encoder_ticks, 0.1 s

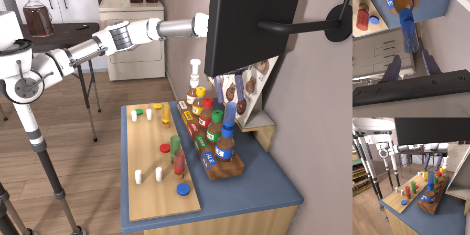R joints -48 100 80 77 52 75 51, 850 -50 268, 12 -63 -77, 98 17 1, 48. Torso joints 616. Base. Camera 674 -652 606, 3 83 -56, 100 -3 1
1503,3183,2962,2923,2643,2901,2623,48,616,0,0,2048

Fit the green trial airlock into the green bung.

1495,3232,2957,2947,2641,2944,2598,52,616,0,0,2048
